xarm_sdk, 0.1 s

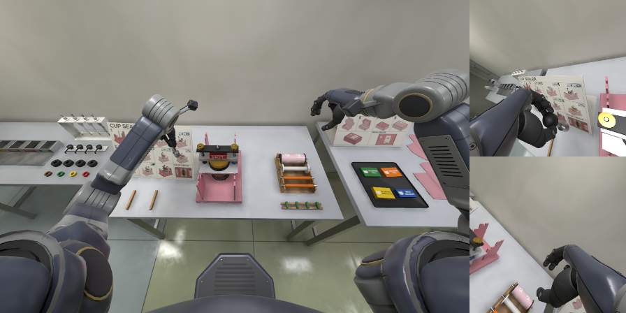R 503 -271 1192, 25 7 -97, 93 25 26, 43, tips 14 18 125, 24 75 125, 6 76 125, -10 40 66, -21 39 60. L 531 249 1059, 0 0 -100, -73 -68 0, 23, tips 15 -28 124, 24 -66 126, 7 -67 125, -10 -42 56, -22 -42 51. Base. Head 0 52. Camera 109 0 1509, 61 0 -79, 0 -100 0
right.set_servo_cartesian([502.6, -270.5, 1192.4, 165.1, -0.2, 104.8])
right.set_gripper_position(378)
right.move_thumb(14.5, 17.9, 124.5)
right.move_index(24.2, 75.4, 125.2)
right.move_middle(6.2, 75.8, 125.4)
right.move_ring(-9.7, 40.2, 65.9)
right.move_little(-20.9, 38.8, 59.7)
left.set_servo_cartesian([530.8, 248.7, 1059.3, -179.8, -0.2, -47.1])
left.set_gripper_position(206)
left.move_thumb(14.9, -28.2, 123.9)
left.move_index(24.4, -66.0, 125.5)
left.move_middle(6.6, -66.9, 125.0)
left.move_ring(-10.4, -42.0, 56.1)
left.move_little(-22.1, -41.8, 50.7)
base.move(0.0, 0.0, 0.0)
head.move(0.0, 52.0)

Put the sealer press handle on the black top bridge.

right.set_servo_cartesian([502.5, -271.1, 1192.4, 165.1, -0.2, 104.8])
right.set_gripper_position(381)
right.move_thumb(14.6, 18.0, 124.6)
right.move_index(24.0, 76.3, 125.2)
right.move_middle(6.2, 75.7, 125.5)
right.move_ring(-9.8, 40.2, 65.5)
right.move_little(-20.6, 38.7, 59.7)
left.set_servo_cartesian([540.4, 208.4, 1079.9, -179.7, 0.0, -41.4])
left.set_gripper_position(75)
left.move_thumb(16.9, -45.0, 118.5)
left.move_index(22.8, -56.4, 123.0)
left.move_middle(6.2, -57.6, 121.7)
left.move_ring(-10.6, -42.2, 56.0)
left.move_little(-21.7, -41.8, 50.6)
base.move(0.0, -0.3, 0.0)
head.move(-0.2, 51.9)
